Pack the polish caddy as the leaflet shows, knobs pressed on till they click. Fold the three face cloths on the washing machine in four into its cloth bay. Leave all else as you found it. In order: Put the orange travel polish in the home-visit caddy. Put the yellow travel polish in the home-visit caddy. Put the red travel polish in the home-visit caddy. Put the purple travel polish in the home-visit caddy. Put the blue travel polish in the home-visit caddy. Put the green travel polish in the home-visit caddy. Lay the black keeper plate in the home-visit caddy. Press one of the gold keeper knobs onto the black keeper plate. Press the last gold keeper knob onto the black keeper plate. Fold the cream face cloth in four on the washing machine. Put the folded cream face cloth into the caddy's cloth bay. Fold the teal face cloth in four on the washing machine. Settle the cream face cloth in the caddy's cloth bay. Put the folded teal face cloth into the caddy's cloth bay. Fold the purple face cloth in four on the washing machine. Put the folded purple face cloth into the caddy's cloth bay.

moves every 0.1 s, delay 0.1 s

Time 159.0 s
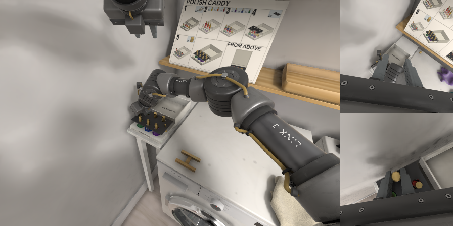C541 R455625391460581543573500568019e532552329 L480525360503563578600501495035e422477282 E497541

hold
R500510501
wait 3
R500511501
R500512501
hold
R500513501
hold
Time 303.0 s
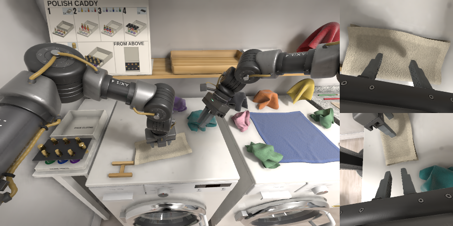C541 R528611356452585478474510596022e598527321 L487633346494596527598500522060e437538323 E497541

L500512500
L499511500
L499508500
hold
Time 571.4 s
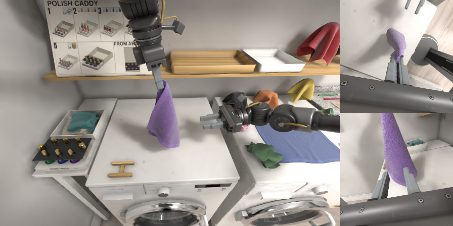C541 R527601348402515491491500600032e631561302 L489559346515599504526500403003e432486294 E497541

hold
hold
hold
hold
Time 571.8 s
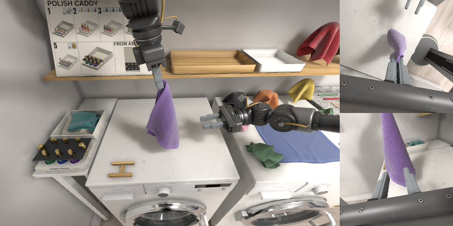C541 R527601348402515491491500600032e631561302 L489559346515599504526500403003e432486294 E497541

hold
hold
hold
hold
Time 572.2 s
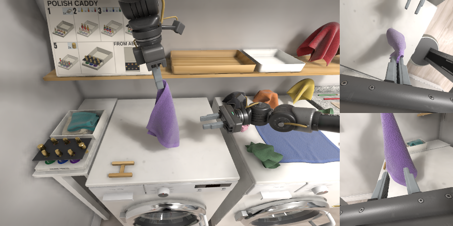C541 R527601348402515491491500600032e631561302 L489559346515599504526500403003e432486294 E497541

hold
hold
hold
hold
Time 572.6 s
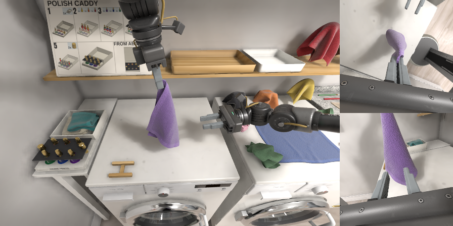C541 R527601348402515491491500600032e631561302 L489559346515599504526500403003e432486294 E497541

hold
hold
hold
hold
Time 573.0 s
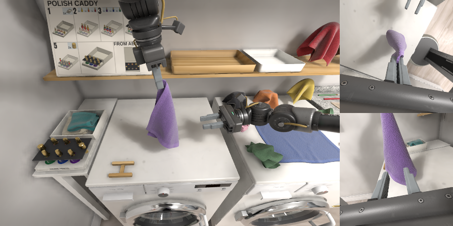C541 R527601348402515491491500600032e631561302 L489559346515599504526500403003e432486294 E497541

hold
hold
hold
hold
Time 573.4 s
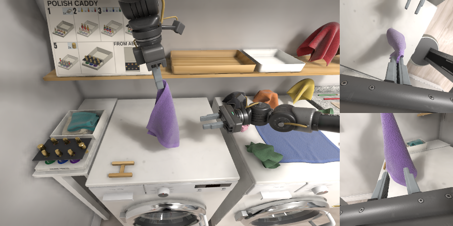C541 R527601348402515491491500600032e631561302 L489559346515599504526500403003e432486294 E497541

hold
hold
hold
hold
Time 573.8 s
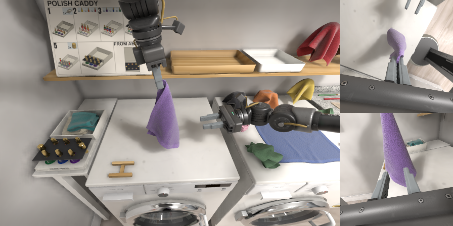C541 R527601348402515491491500600032e631561302 L489559346515599504526500403003e432486294 E497541

hold
hold
hold
hold
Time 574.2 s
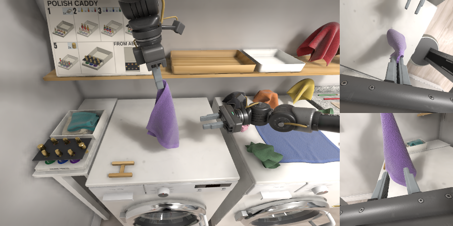C541 R527601348402515491491500600032e631561302 L489559346515599504526500403003e432486294 E497541

hold
hold
hold
hold
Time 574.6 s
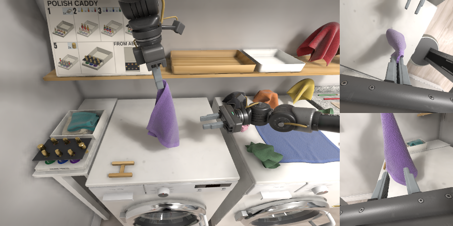C541 R527601348402515491491500600032e631561302 L489559346515599504526500403003e432486294 E497541

hold
hold
hold
hold
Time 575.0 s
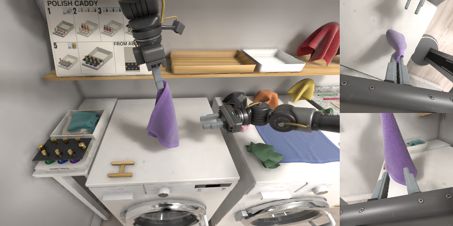C541 R527601348402515491491500600032e631561302 L489559346515599504526500403003e432486294 E497541

hold
hold
hold
hold
